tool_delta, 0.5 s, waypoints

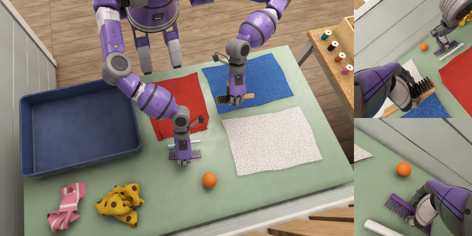R 44 1023 231, 0 100 0, 8 0 -100, 26, tips 15 25 124, 21 66 125, 4 67 125, -13 66 121. L 235 918 461, 0 100 0, -17 0 99, 32, tips 15 -23 124, 21 -70 125, 4 -71 125, -12 -66 121. Base. Camera 1040, 1 93 37, 100 -1 0

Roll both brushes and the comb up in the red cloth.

R499492475500500499485t501517496i500489497m500497499r500499500 L500500500500500500485t501480495i499511498m500505499r500501500 B500500500
